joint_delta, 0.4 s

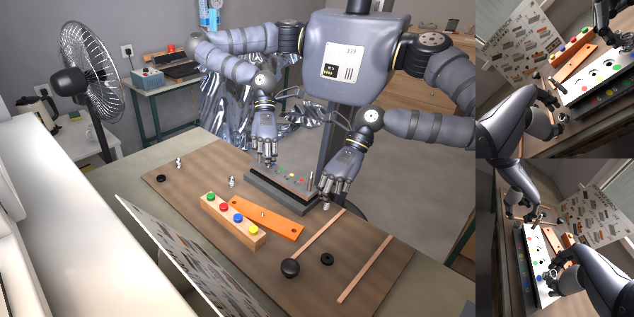R joints 87 44 -101 128 46 -59 62, 449 -63 105, 2 2 -100, 82 57 3, 14, tips 15 32 125, 24 61 125, 7 60 126, -10 42 60, -21 40 54. L joints 67 51 -87 131 32 -76 75, 454 133 67, 3 0 -100, -98 18 -3, 29, tips 15 -24 125, 24 -69 126, 6 -69 126, -10 -40 66, -21 -39 59. Torso joints 644. Base. Camera 1083 280 596, -67 -48 -57, -58 81 -1

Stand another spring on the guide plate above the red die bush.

R495493500494495500503486t500503499i500499500m500497498r500500501l500500501 L469493487480460518508491t500494500i499505500m501506500r500500500l499500499 B500500500
